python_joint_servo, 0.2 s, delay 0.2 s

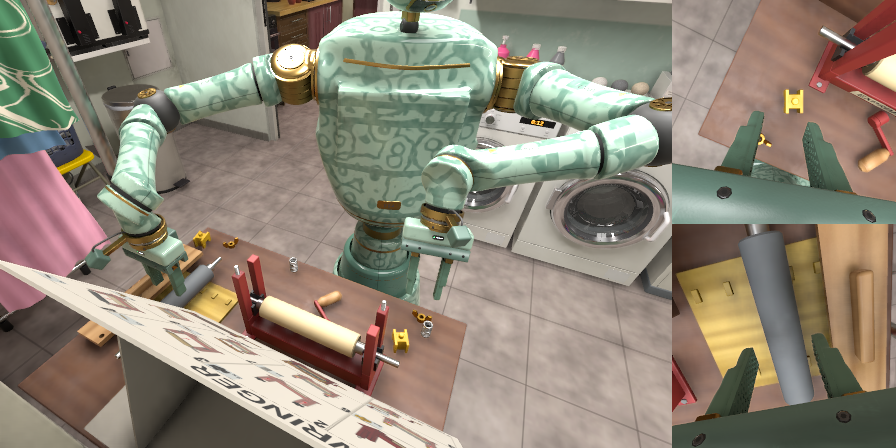R joints 65 71 -65 97 110 -102 -104, 452 -440 83, 1 -1 -100, -34 -94 1, 51. L joints 105 25 -108 119 90 -85 -62, 452 54 136, 38 -8 -92, -12 -99 4, 38. Torso joints 337. Base. Camera 868 -64 619, -77 -8 -64, -11 99 1
right.servo_j([1.131, 1.244, -1.142, 1.695, 1.928, -1.788, -1.821])
right.gripper.move(0.051)
left.servo_j([1.824, 0.442, -1.879, 2.073, 1.568, -1.481, -1.084])
left.gripper.move(0.038)
torso.move(0.337)
base.move(0.000, 0.000, 0.000)

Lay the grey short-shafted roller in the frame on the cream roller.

right.servo_j([1.033, 1.201, -1.153, 1.635, 1.809, -1.647, -1.895])
